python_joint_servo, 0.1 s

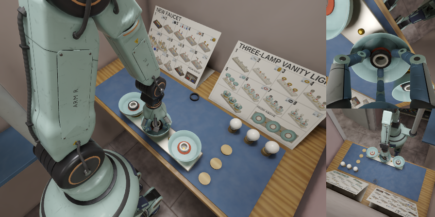R joints -3 15 145 -1 14 -106, 269 17 95, 0 0 -100, -33 94 0, 56, tips 0 -36 146, 31 18 146, -31 18 146. Torso joints 291. Base. Camera 41 -279 743, 39 42 -82, 69 -72 -4
arm.servo_j([-0.054, 0.253, 2.526, -0.011, 0.247, -1.847])
arm.gripper.move(0.056)
arm.move_thumb(0.000, -0.036, 0.146)
arm.move_index(0.031, 0.018, 0.146)
arm.move_middle(-0.031, 0.018, 0.146)
torso.move(0.291)
base.move(0.000, 0.000, 0.000)

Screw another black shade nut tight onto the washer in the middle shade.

arm.servo_j([-0.056, 0.253, 2.525, -0.022, 0.249, -2.341])
arm.move_index(0.032, 0.018, 0.146)
